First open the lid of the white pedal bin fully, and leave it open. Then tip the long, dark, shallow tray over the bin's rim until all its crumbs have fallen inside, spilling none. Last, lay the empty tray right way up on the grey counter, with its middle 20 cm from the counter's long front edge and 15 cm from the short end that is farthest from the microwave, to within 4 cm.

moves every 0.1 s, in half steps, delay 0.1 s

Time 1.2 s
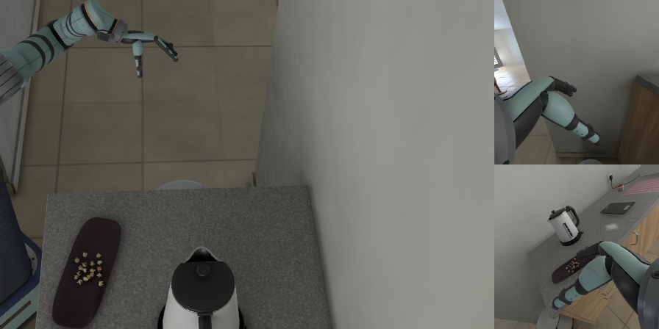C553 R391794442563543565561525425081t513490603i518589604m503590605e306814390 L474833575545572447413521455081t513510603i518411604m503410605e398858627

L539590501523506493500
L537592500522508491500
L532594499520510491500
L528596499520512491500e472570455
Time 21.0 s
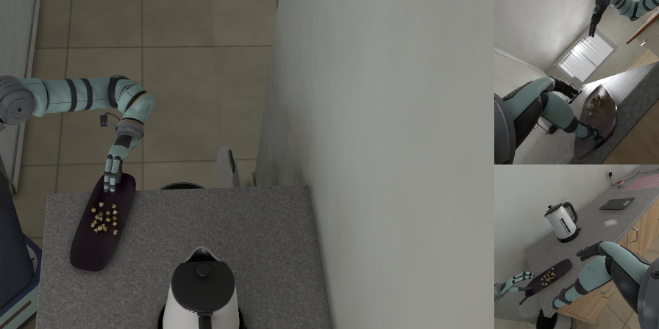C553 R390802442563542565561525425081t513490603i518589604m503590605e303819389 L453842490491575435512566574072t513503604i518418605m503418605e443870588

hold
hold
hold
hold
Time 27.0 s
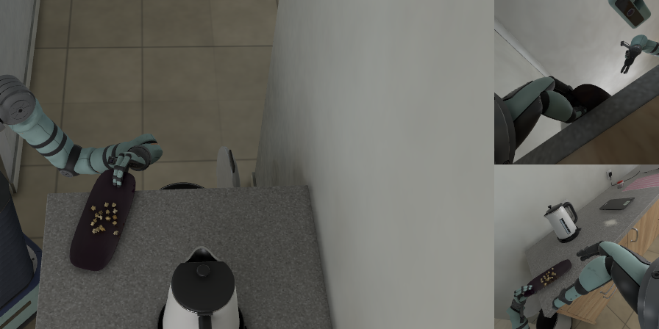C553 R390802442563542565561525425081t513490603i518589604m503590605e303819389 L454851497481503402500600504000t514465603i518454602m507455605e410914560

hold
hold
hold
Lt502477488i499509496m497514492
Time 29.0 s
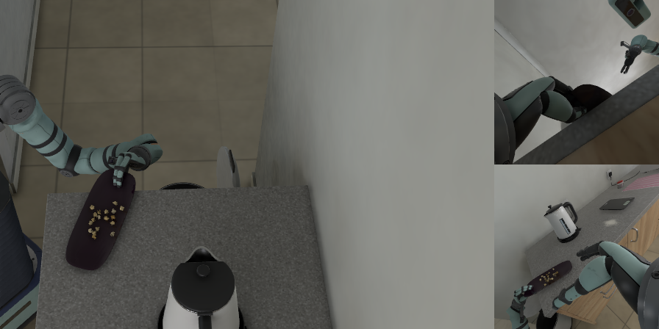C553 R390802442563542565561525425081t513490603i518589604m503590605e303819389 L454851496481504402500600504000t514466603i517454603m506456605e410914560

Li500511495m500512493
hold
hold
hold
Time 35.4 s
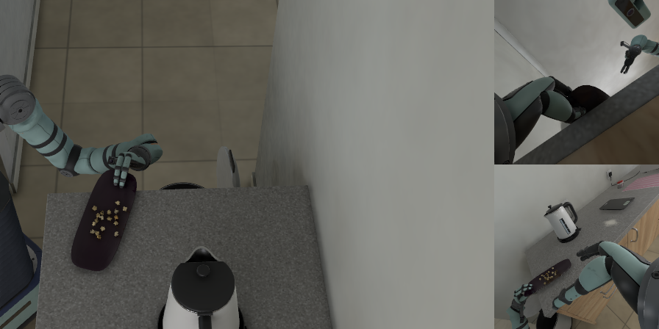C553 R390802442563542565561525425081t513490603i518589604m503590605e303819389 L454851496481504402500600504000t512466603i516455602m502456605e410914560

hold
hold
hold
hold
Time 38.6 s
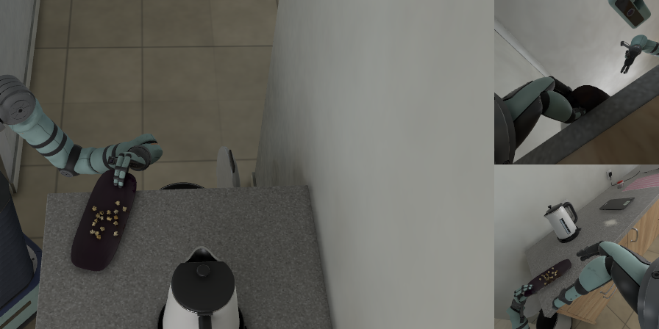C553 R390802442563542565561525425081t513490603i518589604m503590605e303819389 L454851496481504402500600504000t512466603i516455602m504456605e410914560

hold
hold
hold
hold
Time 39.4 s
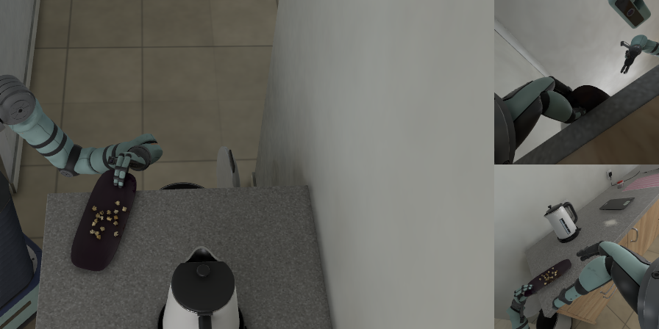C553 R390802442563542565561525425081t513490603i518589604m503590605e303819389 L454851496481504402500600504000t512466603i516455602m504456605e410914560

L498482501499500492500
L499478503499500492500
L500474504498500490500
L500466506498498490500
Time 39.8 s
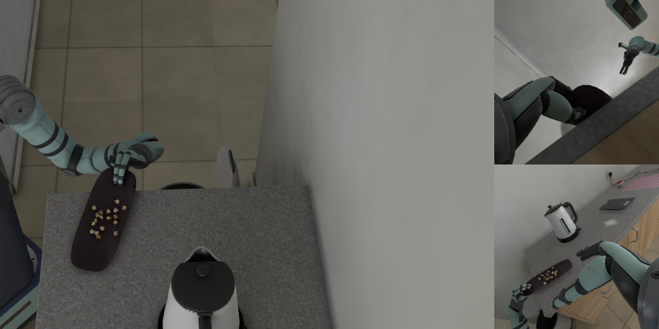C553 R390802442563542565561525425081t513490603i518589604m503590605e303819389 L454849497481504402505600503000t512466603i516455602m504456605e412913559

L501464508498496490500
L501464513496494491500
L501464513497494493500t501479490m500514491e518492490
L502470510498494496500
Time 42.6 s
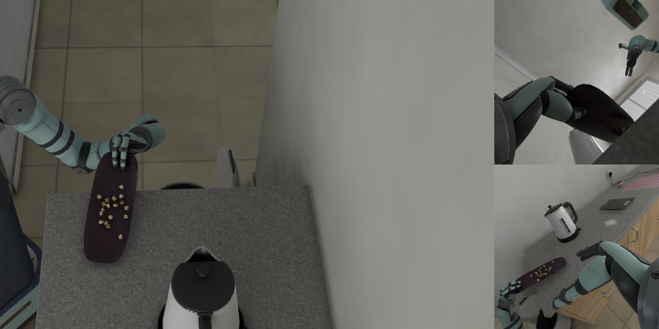C553 R390802442563542565561525425081t513490603i518589604m503590605e303819389 L456837500488504401514599502000t513467604i520455603m502457604e419910559

hold
Li498510495
hold
hold
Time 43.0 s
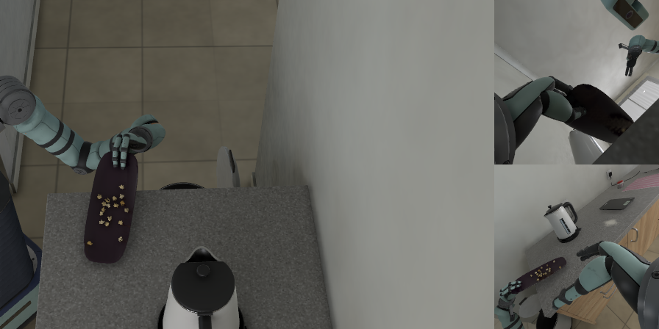C553 R390802442563542565561525425081t513490603i518589604m503590605e303819389 L456837500488504401514599502000t513466603i519454603m502457604e419910559

Li498511494
hold
hold
Li501513493
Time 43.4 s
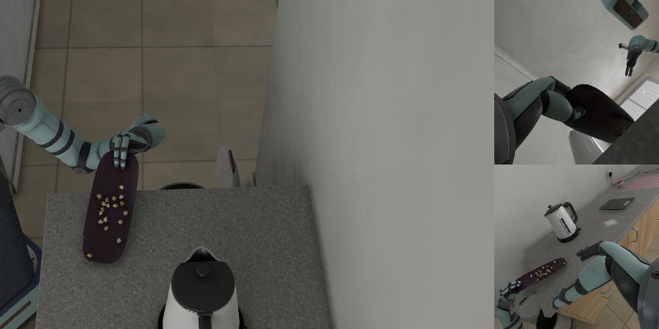C553 R390802442563542565561525425081t513490603i518589604m503590605e303819389 L456837500488504401514599502000t512466603i516454603m502457604e419910559

hold
hold
hold
Li499512494
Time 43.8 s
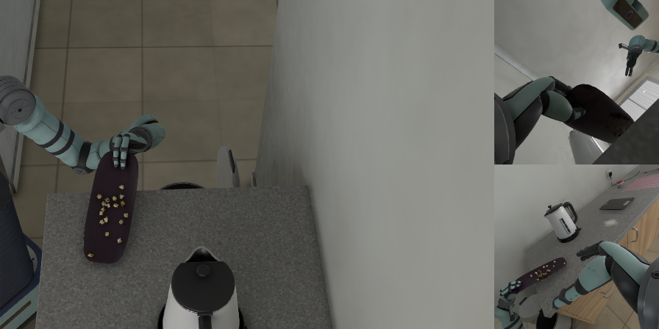C553 R390802442563542565561525425081t513490603i518589604m503590605e303819389 L456837500488504401514599502000t512466603i518454603m502457604e419910559

hold
hold
hold
hold
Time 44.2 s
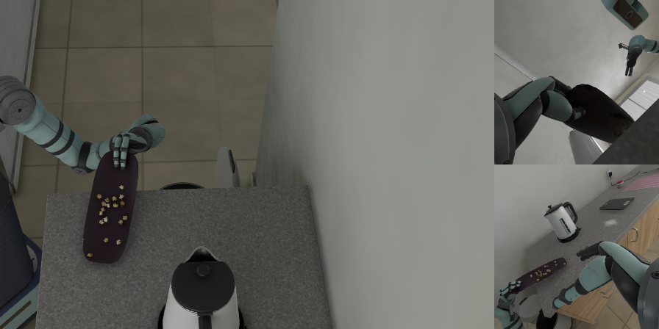C553 R390802442563542565561525425081t513490603i518589604m503590605e303819389 L456837500488504401514599502000t512466603i517454603m502457604e419910559

hold
hold
hold
hold
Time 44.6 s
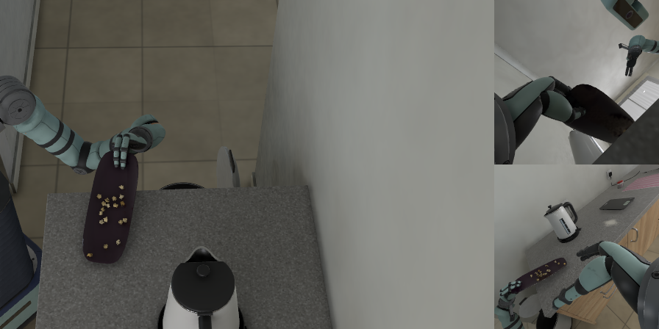C553 R390802442563542565561525425081t513490603i518589604m503590605e303819389 L456837500488504401514599502000t512466603i517454603m502457604e419910559

hold
hold
hold
hold
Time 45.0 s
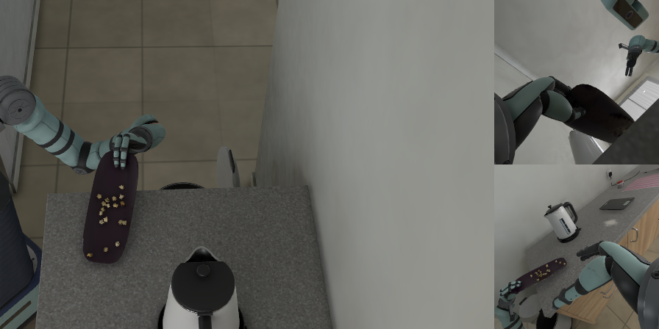C553 R390802442563542565561525425081t513490603i518589604m503590605e303819389 L456837500488504401514599502000t512466603i517454603m502457604e419910559

hold
hold
hold
hold
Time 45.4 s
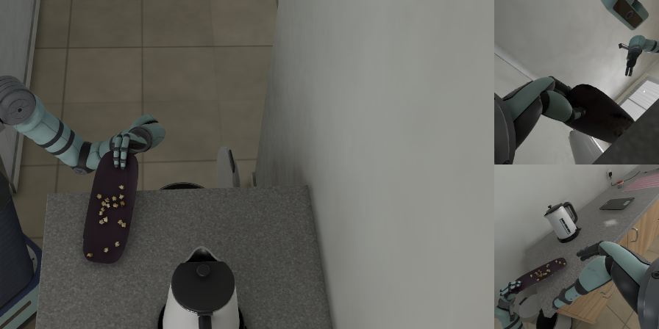C553 R390802442563542565561525425081t513490603i518589604m503590605e303819389 L456837500488504401514599502000t512466603i517454603m502457604e419910559

hold
hold
hold
hold
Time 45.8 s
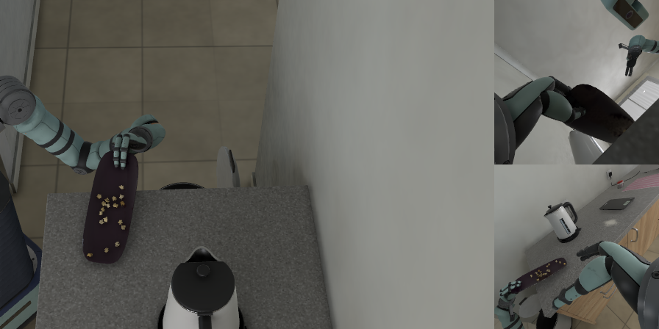C553 R390802442563542565561525425081t513490603i518589604m503590605e303819389 L456837500488504401514599502000t512466603i517454603m502457604e419910559

hold
hold
hold
hold
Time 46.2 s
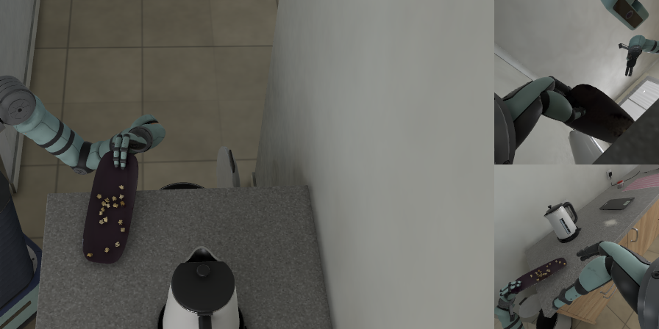C553 R390802442563542565561525425081t513490603i518589604m503590605e303819389 L456837500488504401514599502000t512466603i517454603m502457604e419910559

hold
Li500513493m502512493
hold
hold
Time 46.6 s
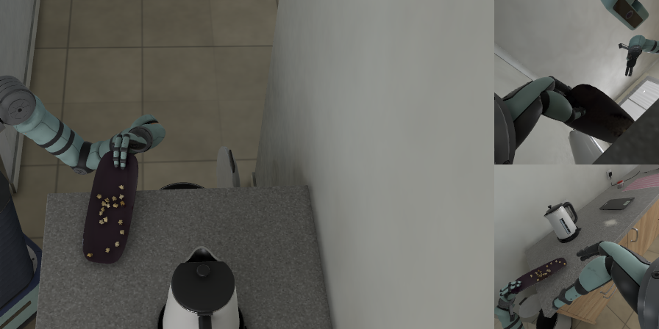C553 R390802442563542565561525425081t513490603i518589604m503590605e303819389 L456837500488504401514599502000t512466603i518454603m503457604e419910559

Li496509495m501513491
hold
hold
Li499512494
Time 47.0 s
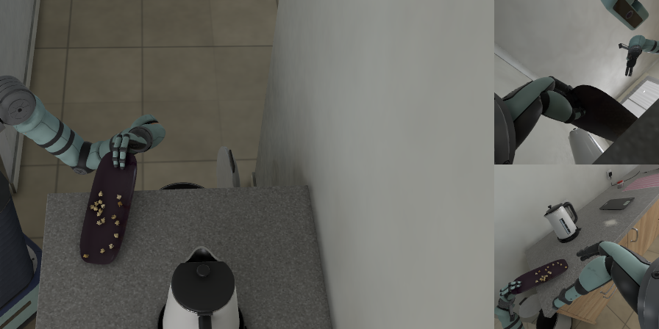C553 R390802442563542565561525425081t513490603i518589604m503590605e303819389 L456837500488504401514599502000t511466603i517455602m503456605e419910559

hold
Li502514493
hold
hold
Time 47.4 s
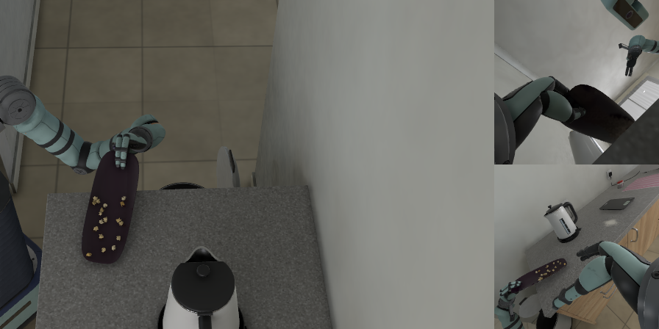C553 R390802442563542565561525425081t513490603i518589604m503590605e303819389 L456837500488504401514599502000t511466603i514454602m502457604e419910559

hold
hold
hold
hold
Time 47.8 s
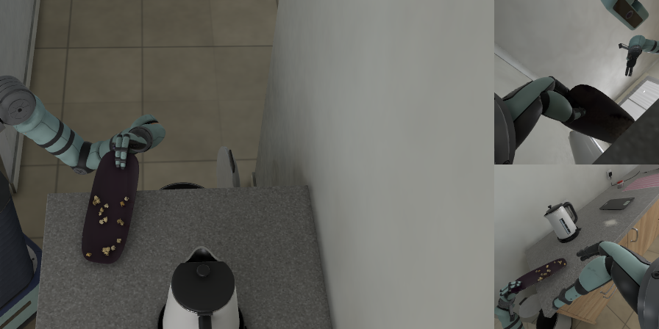C553 R390802442563542565561525425081t513490603i518589604m503590605e303819389 L456837500488504401514599502000t511466603i514454602m502457604e419910559

hold
L498496501490500502500
L498494501479500507500
L498492501473500509500
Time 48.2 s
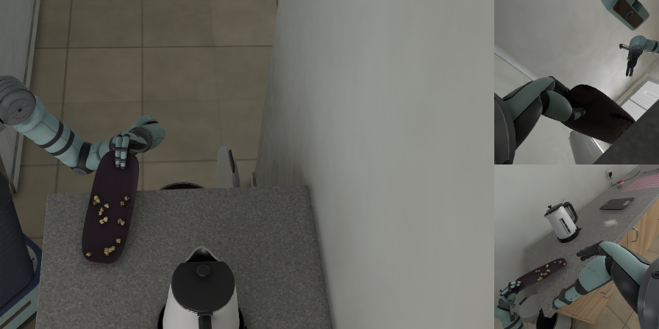C553 R390802442563542565561525425081t513490603i518589604m503590605e303819389 L456837500488503401514599501000t511466603i514454602m502457604e418911558

L498490501471500508500
L497490499470502506500m502511493
L497490499474502506500
L498492501486500504500
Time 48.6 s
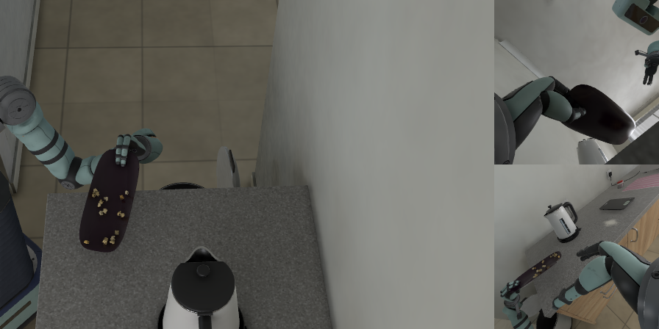C553 R390802442563543565561525425081t513490603i518589604m503590605e303819389 L456835500488479403508597478000t511466603i514454602m503457604e412914547

hold
hold
hold
hold
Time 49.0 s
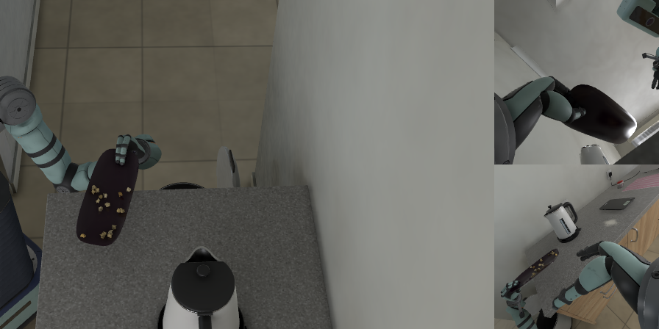C553 R390802442563542565561525425081t513490603i518589604m503590605e303819389 L456834500488474404506596473000t511467604i514455602m504457604e410914544

hold
hold
hold
hold
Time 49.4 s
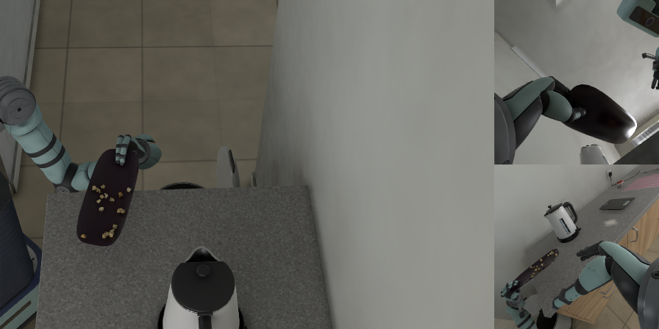C553 R390802442563542565561525425081t513490603i518589604m503590605e303819389 L456835500488474404506596473000t511467604i514455602m504457604e410914544

hold
hold
hold
hold
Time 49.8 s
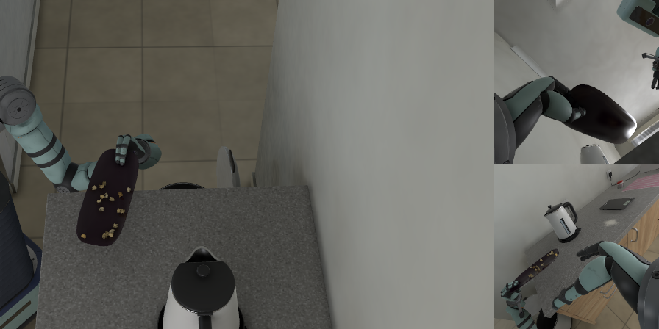C553 R390802442563542565561525425081t513490603i518589604m503590605e303819389 L456835500488474404506596473000t511467604i514455602m504457604e410914544

hold
hold
hold
hold
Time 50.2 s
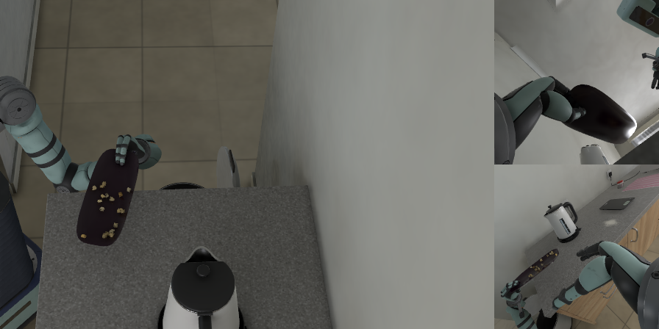C553 R390802442563542565561525425081t513490603i518589604m503590605e303819389 L456834500488474404506596473000t511467604i514455602m504457604e410914544

hold
hold
hold
hold
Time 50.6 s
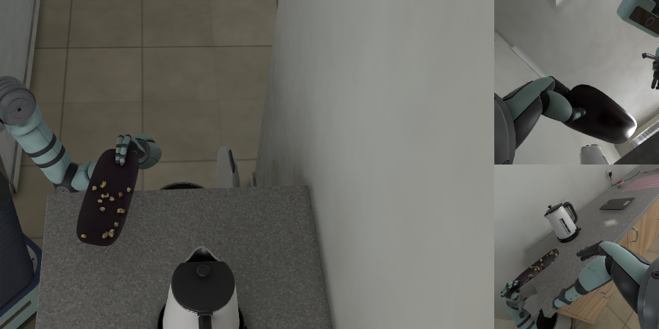C553 R390802442563542565561525425081t513490603i518589604m503590605e303819389 L456834500488474404506596473000t511467604i514455602m504457604e410914544

hold
hold
hold
hold
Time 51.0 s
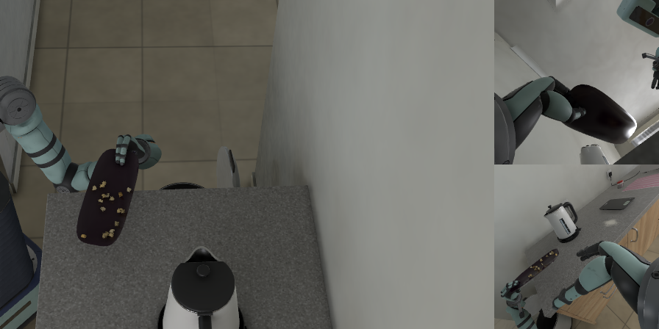C553 R390802442563542565561525425081t513490603i518589604m503590605e303819389 L456834500488474404506596473000t511467604i514455602m504457604e410914544

hold
hold
hold
hold
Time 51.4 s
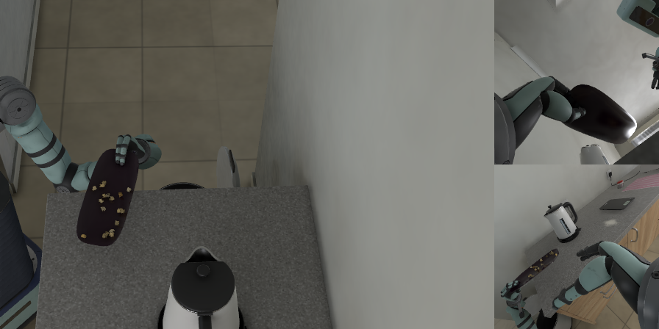C553 R390802442563542565561525425081t513490603i518589604m503590605e303819389 L456834500488474404506596473000t511467604i514455602m504457604e410914544

hold
hold
Lt500479491
hold
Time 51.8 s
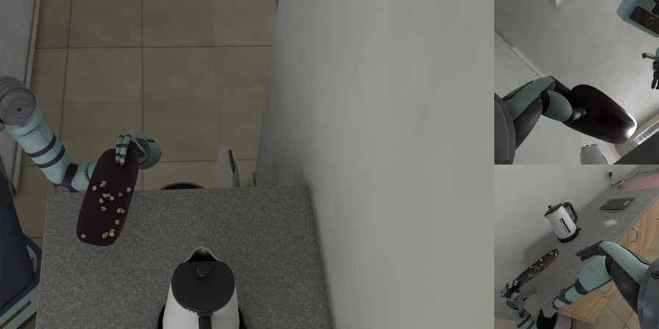C553 R390802442563542565561525425081t513490603i518589604m503590605e303819389 L456834500488474404506596473000t511467604i514455602m504457604e410914544

hold
hold
hold
hold
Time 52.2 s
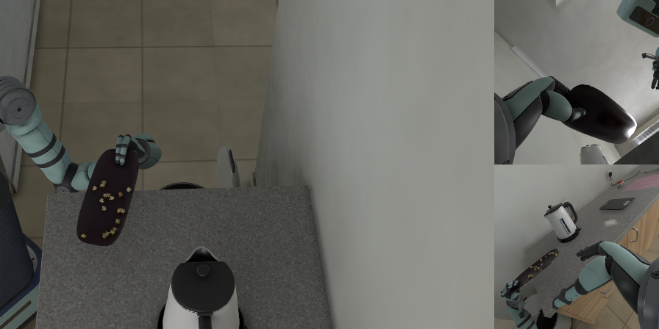C553 R390802442563542565561525425081t513490603i518589604m503590605e303819389 L456834500488474404506596473000t511467604i514455602m504457604e410914544

hold
hold
hold
hold
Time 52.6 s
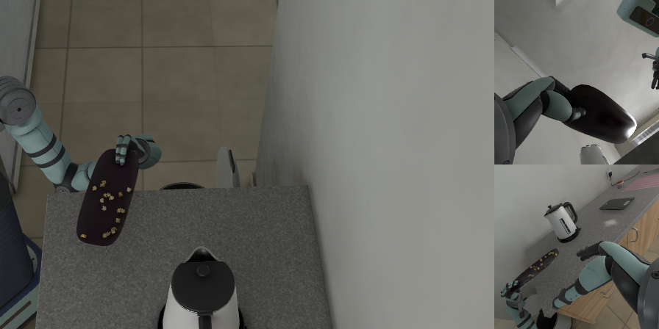C553 R390802442563542565561525425081t513490603i518589604m503590605e303819389 L456834500488474404506596473000t511467604i514455602m504457604e410914544

hold
hold
hold
hold
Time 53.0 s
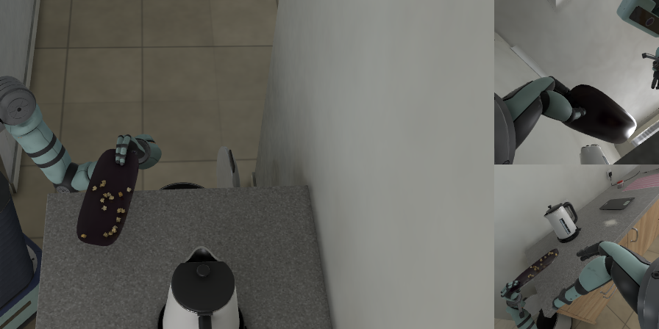C553 R390802442563542565561525425081t513490603i518589604m503590605e303819389 L456834500488474404506596473000t511467604i514455602m504457604e410914544

hold
Lt500479490m501511494
hold
Lm501510494
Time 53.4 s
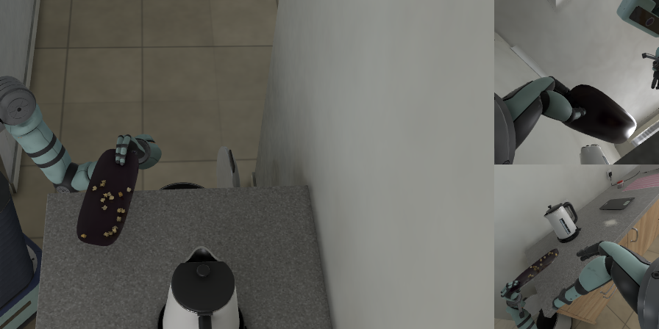C553 R390802442563542565561525425081t513490603i518589604m503590605e303819389 L456834500488474404506596473000t511467604i514455602m503457604e410914544

Lm502507496
Lm502509495
Lm501512493
hold
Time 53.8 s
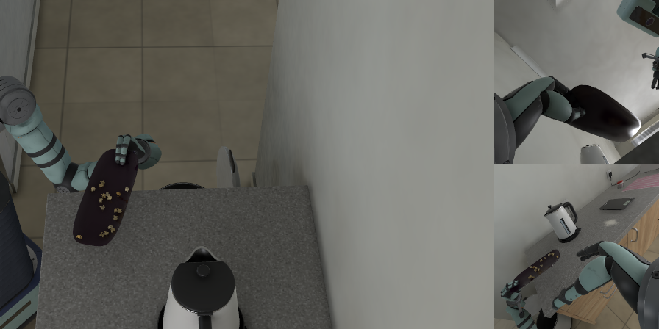C553 R390802442563542565561525425081t513490603i518589604m503590605e303819389 L456834500488474404506596473000t510466603i514454602m503456605e410914544

hold
Lm502510494
hold
hold
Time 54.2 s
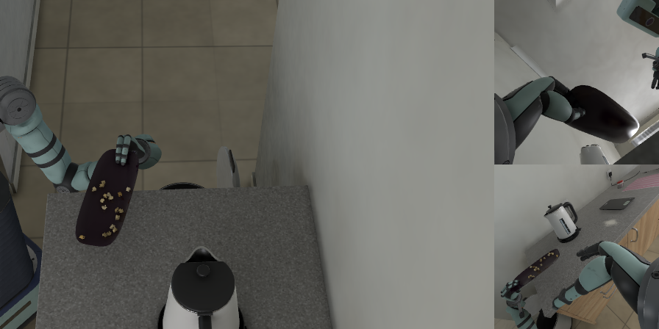C553 R390802442563542565561525425081t513490603i518589604m503590605e303819389 L456834500488474404506596473000t510466603i514455602m501456605e410914544

Lm503509495
hold
hold
L502492506497496499500t501480491m501513492
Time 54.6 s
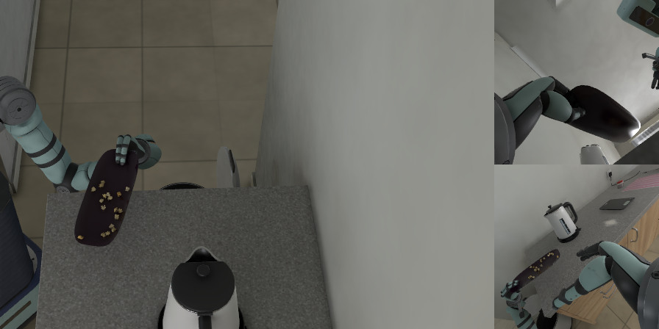C553 R390802442563542565561525425081t513490603i518589604m503590605e303819389 L456834500488474404506596473000t510466603i514455602m503455605e410914544

L508486508498490494500
L508484510500486494500
L510484513500486494500t502480491i502512494m500514491
L511480515500482494500
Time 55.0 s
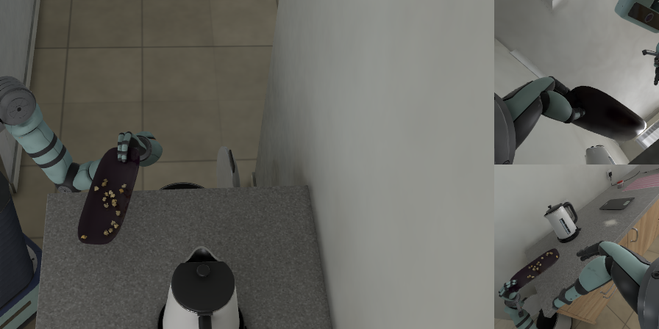C553 R390802442563542565561525425081t513490603i518589604m503590605e303819389 L457833501494474404511596473000t510466604i515455602m504455605e411913544

L513474516500478494500
L517472519498476494500
L517472519498476496500
L517472519499474498500
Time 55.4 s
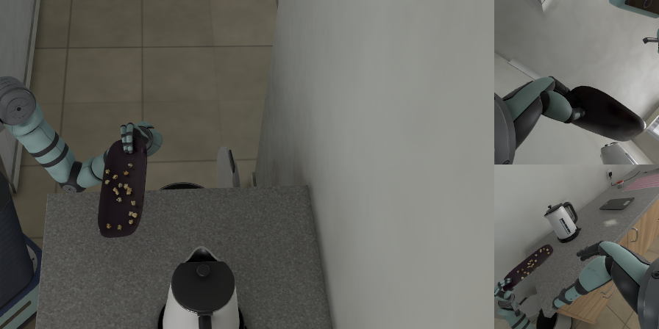C553 R390802442563542565561525425081t513490603i518589604m503590605e303819389 L461829504505474404518595475000t510467604i515455602m504455605e414912544

L517472519500474500500t503479490
L517470519500474500500
L517470519498474501500
L519472518498472501500
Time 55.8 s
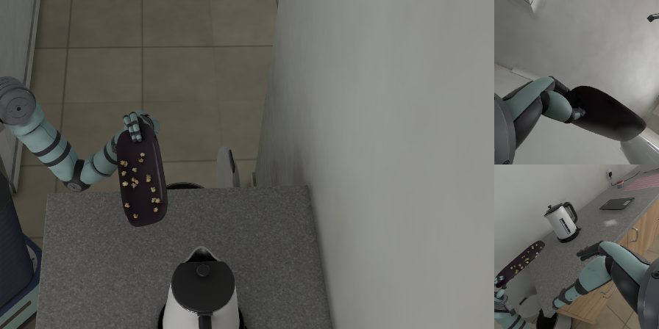C553 R390802442563542565561525425081t513490603i518589604m503590605e303819389 L465823508523474406524595480000t510467604i515455602m504455605e417911545

L519472518500472500500
L517472519500472500500
L517474519498470501500
L518474516500470500500e510492487
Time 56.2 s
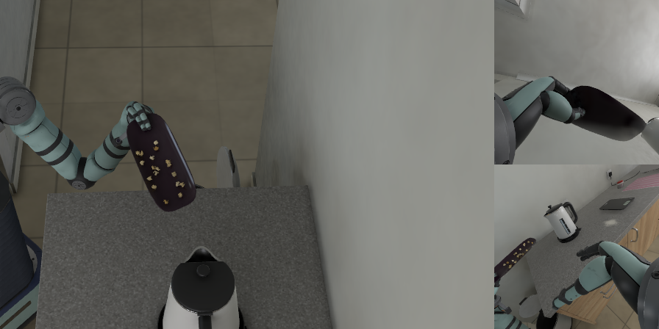C553 R390802442563542565561525425081t513490603i518589604m503590605e303819389 L471817512544475414527595486000t510467603i515455602m504456605e420909546

L519472514500470500500e513490484
L518472516500470500500e512490482
L518474516500470500500
L517476515498470501500
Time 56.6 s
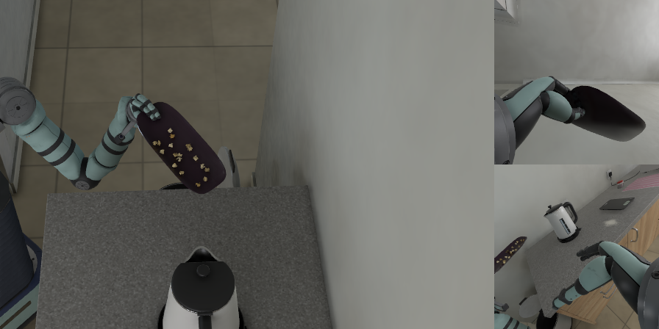C553 R390802442563542565561525425081t513490603i518589604m503590605e303819389 L476812516563475426529595493000t510467603i515455602m504456605e423907544

L516476513497468499500t504479490
L516478513499468498500
L515480511500468500500
L516482508500468500500
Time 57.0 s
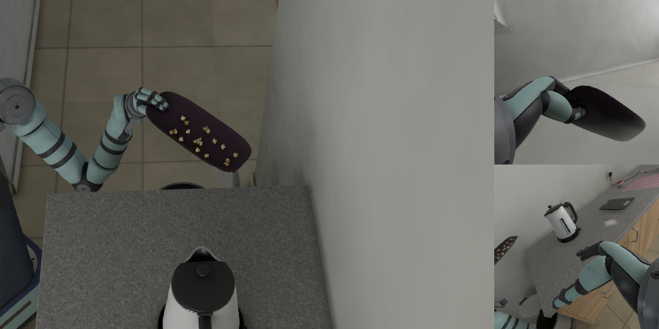C553 R390802442563542565561525425081t513490603i518589604m503590605e303819389 L481808519578475443531595500000t511467603i515455602m504456605e425905538

L516484506500466500500
L514488503498466501500e493492462
L513492499498466501500e488496472
L510502494500466500500e477502471
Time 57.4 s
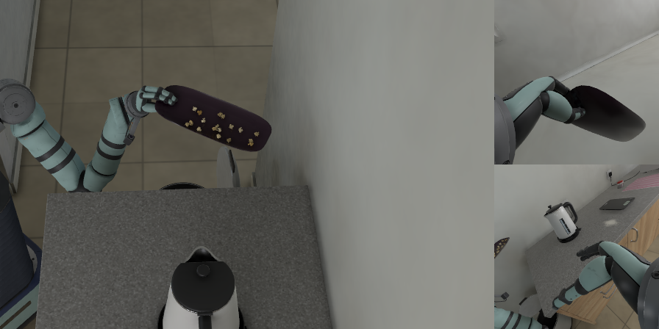C553 R390802442563542565561525425081t513490603i518589604m503590605e303819389 L485805521589475461529595507000t511467603i515455602m504456605e424902529

L508512488500466500500
L504528483500464500500
L498542486500464500500
L495560504500466500500
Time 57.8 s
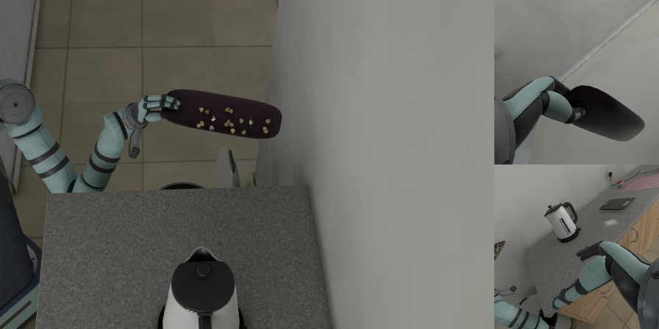C553 R390802442563543565561525425081t513490603i518589604m503590605e303819389 L488809519596476489525596515000t511467603i515455602m504456605e417903520

L495572528500470500500
L495576550500474500500
L495574565499480498500
L494572574499486498500
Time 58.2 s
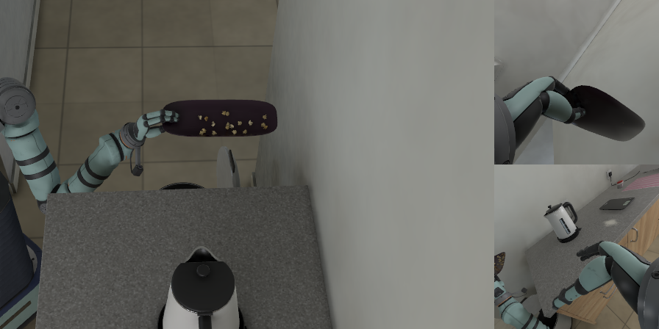C553 R390802441563542565561525425081t513490603i518589604m503590605e303819389 L487822523597476510521596520000t511467603i515455602m504456605e402911525

L496568578500490500500
L495564580500492500500
L493560581
L490562580498496501500e456510612
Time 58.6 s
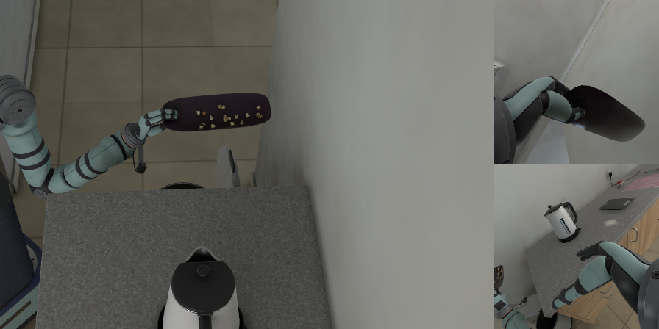C553 R390802442563542565561525425081t513490603i518589604m503590605e303819389 L486840541595476520519595523000t511467603i515455602m504456605e393919545

L487564577e451500610
L482570571t505479490e446492599
L477572564e441484588
L471576555499502498500e442480574
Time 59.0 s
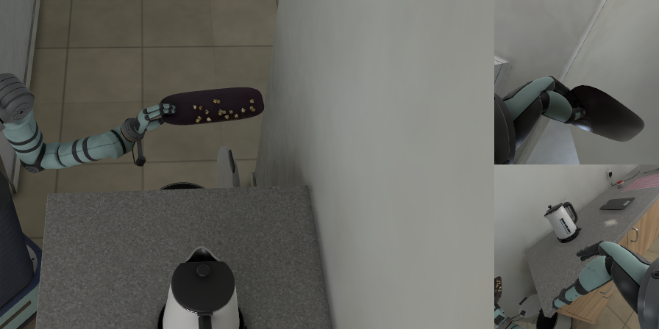C553 R390802442563542565561525425081t513490603i518589604m503590605e303819389 L483853556595477522518596523000t511467603i515455602m504456605e381919569

L467578546499504498500e443478561
L464580537500506500500e448478548
L462580529500506500500e457474546
L460578523500508500500e467468555
